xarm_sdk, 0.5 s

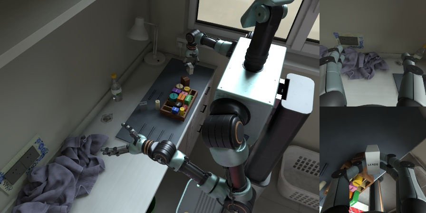R 444 -593 135, 0 -1 -100, -72 -69 0, 23, tips 0 -20 145, 12 20 146, -12 20 146. L 481 246 354, 98 0 -19, 0 -100 0, 126, tips 0 75 145, 12 -74 147, -12 -74 147. Base. Camera 48 699 1210, 29 -60 -74, -90 -43 -1
right.set_servo_cartesian([444.4, -593.4, 135.1, 179.8, -0.5, -46.4])
right.set_gripper_position(154)
right.move_thumb(0.0, -19.7, 145.1)
right.move_index(11.5, 20.2, 146.4)
right.move_middle(-11.5, 20.3, 146.4)
left.set_servo_cartesian([481.3, 245.9, 354.1, 179.6, -79.0, 0.2])
left.set_gripper_position(850)
left.move_thumb(0.0, 75.1, 145.4)
left.move_index(11.5, -74.1, 146.5)
left.move_middle(-11.5, -74.1, 146.5)
base.move(0.0, 0.0, 0.0)

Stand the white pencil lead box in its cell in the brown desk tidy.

right.set_servo_cartesian([448.6, -481.0, 154.2, 179.6, -0.1, -30.9])
right.set_gripper_position(54)
right.move_thumb(0.0, -9.8, 141.4)
right.move_index(11.5, 11.3, 143.6)
right.move_middle(-11.5, 11.4, 143.6)
left.set_servo_cartesian([481.6, 246.3, 353.9, 179.9, -78.9, -0.1])
